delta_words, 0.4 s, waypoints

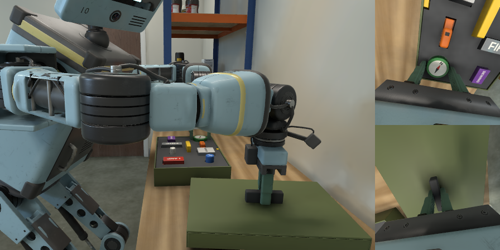R 170 282 522, 1 100 0, -5 0 -100, 16. L 51 274 962, 0 100 0, -100 0 -8, 56. Base. Camera 341, 0 23 97, 100 -1 0

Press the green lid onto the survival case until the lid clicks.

R left 15 up 54 away 29 ccw 9 close 15 L right 26 up 37 away 11 tipaway 0 B500500500
